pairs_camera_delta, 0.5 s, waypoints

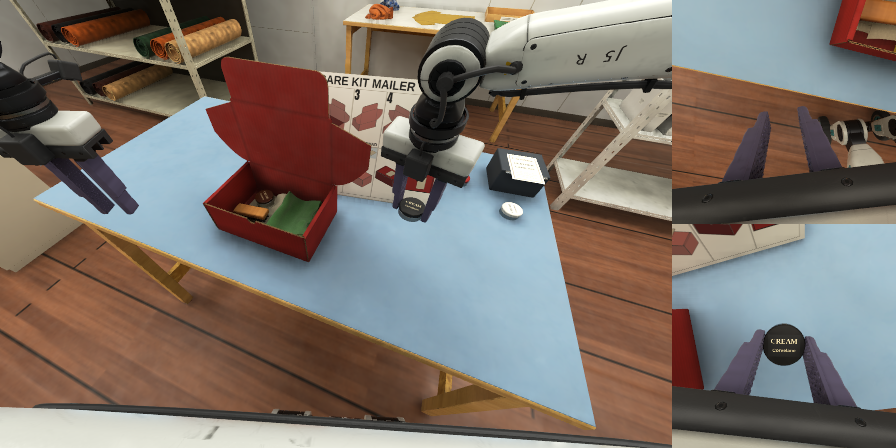R 148 -32 475, 9 53 84, 81 45 -38, 48. L -403 -34 449, 0 64 77, 100 2 -1, 35. Base. Head 3 50. Camera 492, 0 -64 -77

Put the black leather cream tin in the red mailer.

R: position x=+0 y=-1 z=-1 rotation rx=+0.1 ry=-0.1 rz=+0.0 grip=-10 | L: position x=+0 y=+1 z=-1 rotation rx=+0.0 ry=-0.3 rz=-0.4 | base forward=+10 left=+2 turn_left=+16.1 | head pan=+0.1 tilt=+0.0
